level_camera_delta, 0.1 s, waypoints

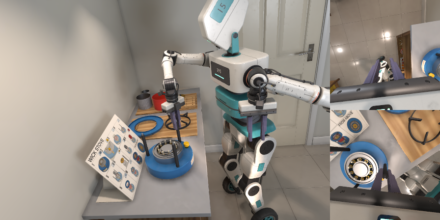R -48 656 1057, 0 100 0, 78 0 62, 17. L 280 572 744, 0 100 0, -99 0 11, 37. Base. Camera 829, -8 45 89, 98 18 0

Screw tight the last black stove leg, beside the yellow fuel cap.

R501500501500583500491 L500500501501499499500 B500500500
